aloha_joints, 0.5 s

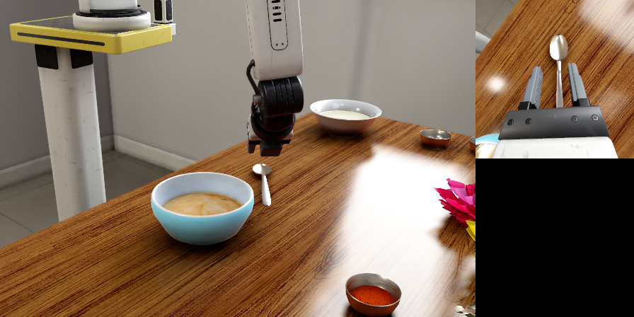R joints 11 60 110 40 54 8, 400 43 78, -41 61 -68, 83 56 0, 34. Camera 766 -730 404, -44 81 -38, 88 48 1
[0.192, 1.054, 1.924, 0.693, 0.940, 0.139, 0.50]

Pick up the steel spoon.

[0.196, 1.109, 1.912, 0.771, 0.955, 0.112, 0.50]
